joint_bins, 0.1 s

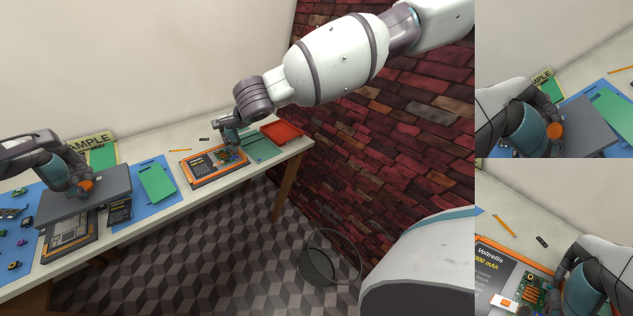R joints -12 122 37 131 54 -58 89, 656 -264 31, -1 -1 -100, 99 -12 -1, 4, tips 25 40 134, 26 77 135, 8 54 93. L joints 123 57 -78 136 58 -88 77, 630 144 118, 2 -3 -100, -100 0 -2, 27, tips 21 -35 153, 34 -83 155, 9 -83 154. Torso joints 277. Base. Camera 249 -43 429, 60 -38 -70, -53 -85 0

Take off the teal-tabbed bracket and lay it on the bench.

126 129 128 128 126 129 129 10 128 128 128 128 128 128 128 128 128 128 128 128 128 128 128 128 26 128 128 128 128 128 128 128 128 128 128 128 128 128
